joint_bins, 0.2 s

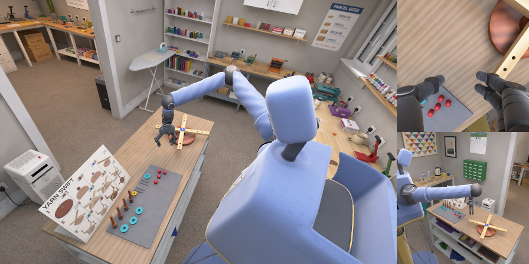R joints 100 37 -116 105 -68 0 -86, 759 -204 145, 5 0 -100, -46 -89 -2, 67, tips 0 -52 177, 15 38 178, -15 38 178. Torso joints 843. Base. Camera 89 475 1093, 40 -65 -65, -78 -61 13

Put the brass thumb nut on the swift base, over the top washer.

125 117 132 131 128 126 164 84 128 135 128 128 128 128 128 128 128 128 128 128 128
